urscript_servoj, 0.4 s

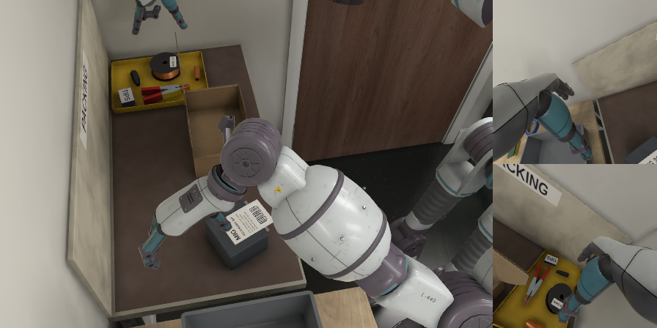R joints 13 55 22 82 53 -71 -5, 576 -790 1007, 0 0 -100, 97 -25 0, 82, tips 22 -12 152, 22 127 154, 9 55 93. L joints 60 11 -45 94 18 -98 45, 755 -53 1100, 0 0 -100, -100 0 0, 119, tips 22 14 152, 30 -130 154, 6 -130 154. Torso joints 564. Base. Camera 835 374 1888, -25 -55 -80, -91 42 0
servoj([0.2313, 0.9587, 0.3763, 1.4308, 0.9209, -1.2375, -0.0904]) # right
rq_move(78) # right
set_thumb([0.022, -0.012, 0.152]) # right
set_index([0.022, 0.127, 0.154]) # right
set_middle([0.009, 0.055, 0.093]) # right
servoj([1.0523, 0.1835, -0.7770, 1.6455, 0.3221, -1.7077, 0.7856]) # left
rq_move(0) # left
set_thumb([0.022, 0.014, 0.152]) # left
set_index([0.030, -0.130, 0.154]) # left
set_middle([0.006, -0.130, 0.154]) # left
set_torso([0.564])
set_base([0.000, 0.000, 0.0000])

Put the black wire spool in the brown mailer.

servoj([0.2245, 0.9144, 0.3613, 1.2880, 0.9297, -1.1141, -0.2128]) # right
set_thumb([0.021, -0.012, 0.153]) # right
set_base([0.000, 0.000, -0.0001])
